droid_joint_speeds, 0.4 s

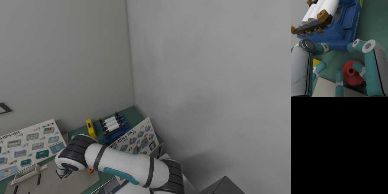R joints -48 65 83 -65 72 -32, 584 254 80, 52 -71 -48, -28 39 -88, 62, tips 0 -39 146, 37 -12 146, 23 32 147, -23 31 146, -37 -12 146. Torso joints 745. Base. Camera 15 142 905, 67 -44 -60, -55 -83 0

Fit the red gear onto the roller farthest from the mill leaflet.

[-0.01, 0.08, -0.08, 0.01, 0.04, 0.00, 0.61, 0.000, 0.000, 0.000, 0.000, 0.000, 0.000, 0.000, 0.000, 0.000, 0.000, 0.000, 0.000, 0.000, 0.000, 0.000, 0.000, 0.000, 0.000, 0.000]
